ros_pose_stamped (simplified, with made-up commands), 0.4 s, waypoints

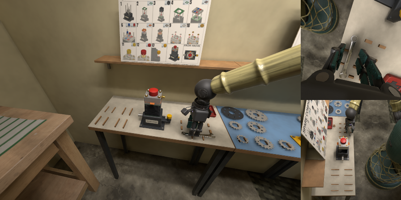R 540 -211 49, -3 2 -100, 100 -9 -3, 42. Camera 138 1 509, 82 2 -57, 2 -100 0
pose: {position: {x: 0.5401, y: -0.2114, z: 0.0485}, orientation: {x: -0.739, y: -0.673, z: 0.005, w: 0.016}}
gripper: {position: 0.0417}

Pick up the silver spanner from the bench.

pose: {position: {x: 0.5399, y: -0.2113, z: 0.0388}, orientation: {x: -0.740, y: -0.673, z: 0.004, w: 0.014}}
